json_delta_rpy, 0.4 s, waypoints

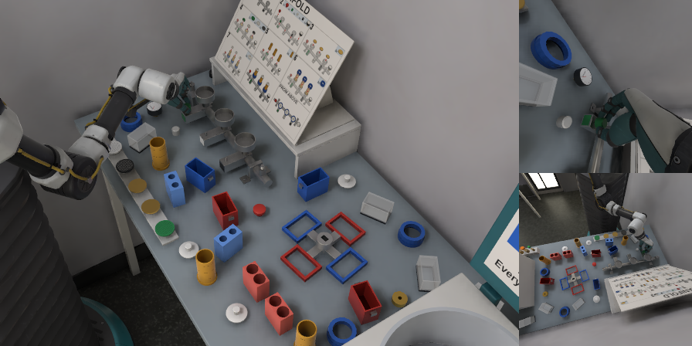R 602 -269 69, 33 -37 -87, 76 65 2, 15, tips 16 30 124, 24 59 125, 6 60 126, -10 43 56, -22 41 51. Base. Camera -514 -887 1186, 63 23 -74, 34 -94 0

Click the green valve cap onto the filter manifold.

{"arm": {"position": {"x": -0.4, "y": -0.3, "z": -7.4}, "grip": 0.00, "thumb": {"thumb_x": 0.2, "thumb_y": 12.5, "thumb_z": -3.3}, "index": {"index_x": -1.0, "index_y": -4.9, "index_z": -1.7}, "middle": {"middle_x": -0.5, "middle_y": -6.9, "middle_z": -2.9}, "ring": {"ring_x": 0.6, "ring_y": -1.3, "ring_z": 1.0}, "little": {"little_x": 0.8, "little_y": -1.0, "little_z": 1.0}}, "base": {"forward": 0.0, "left": -0.4, "turn_left": 0.0}}
